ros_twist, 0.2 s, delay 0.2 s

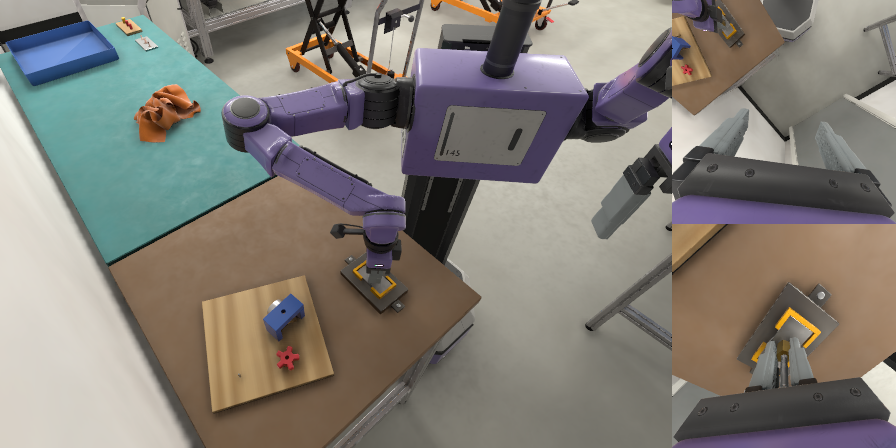R 361 -217 44, 0 0 -100, -100 -4 0, 19. L 530 63 460, 0 0 -100, 0 100 0, 94. Base. Camera 825 -265 787, -63 -6 -78, -10 100 1

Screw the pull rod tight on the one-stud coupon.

right_twist: {linear: {x: -0.001, y: -0.005, z: -0.001}, angular: {x: 0.00, y: 0.00, z: -2.19}}
right_gripper: {position: 0.000}
left_twist: {linear: {x: 0.000, y: 0.000, z: 0.000}, angular: {x: 0.00, y: 0.00, z: 0.00}}
left_gripper: {position: 0.094}
cmd_vel: {linear: {x: 0.000, y: 0.000}, angular: {z: 0.00}}
